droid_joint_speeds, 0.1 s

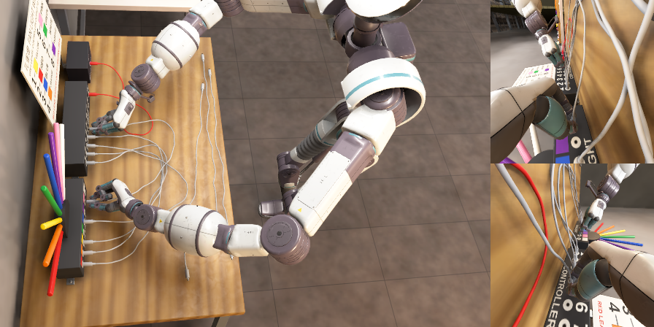R joints 71 36 -85 78 1 -2 1, 870 -65 47, 86 5 -50, 0 99 11, 0, tips 19 46 154, 24 73 156, 9 55 79. L joints 74 47 -90 75 12 12 -6, 870 232 46, 86 -5 -51, -1 99 -12, 0, tips 19 -45 153, 25 -71 156, 9 -56 78. Torso joints 540. Base. Camera 694 1027 1608, -19 -50 -85, -98 13 15

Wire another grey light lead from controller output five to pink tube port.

[0.01, 0.03, -0.01, 0.03, 0.01, 0.00, 0.01, 1.00, -0.002, 0.022, -0.011, -0.002, -0.022, -0.007, 0.000, 0.000, 0.000, 0.01, 0.03, 0.00, 0.04, 0.00, -0.02, 0.01, 1.00, 0.009, -0.008, -0.009, 0.008, 0.013, -0.011, 0.000, 0.000, 0.000, 0.000, 0.000, 0.000, 0.00]
